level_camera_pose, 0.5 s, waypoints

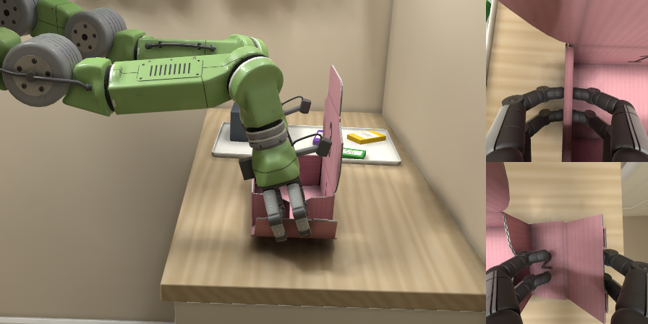R 93 445 935, 30 95 -4, -4 -3 -100, 49, tips 18 -32 130, 18 34 131, -18 32 131, -18 -32 131. L 102 458 1215, 38 92 -1, -2 0 -100, 5, tips 18 11 129, 18 -9 130, -18 -10 130, -18 11 129. Base. Camera 481, 1 34 94, 100 -3 0
R523611484530595496496497400049t500500500i500500500m500500500r500500500 L526615554538592499498500400005t500500500i500500500m500500500r500500500 B500500500

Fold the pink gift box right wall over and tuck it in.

R524600495531595508500509400046t500499501i500496499r500499500 L525617553537593499498499400000t500493497i500513493m500514493r500486493
